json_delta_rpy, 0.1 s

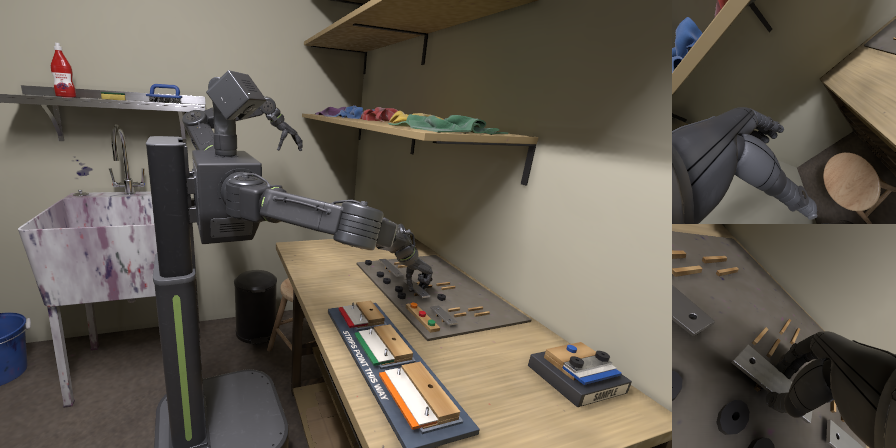R 586 -278 33, 2 0 -100, 100 -6 2, 23, tips 13 21 104, 20 57 105, 5 57 105, -8 34 50, -18 33 46. L 379 449 372, 0 0 -100, -100 0 0, 81, tips 13 10 103, 18 -89 104, 3 -90 105, -11 -90 102, -24 -88 86. Base. Camera -81 -1096 559, 39 86 -31, 92 -40 6

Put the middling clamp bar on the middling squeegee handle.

{"right": {"position": {"x": -6.3, "y": -5.5, "z": 15.2}, "grip": 0.11}}
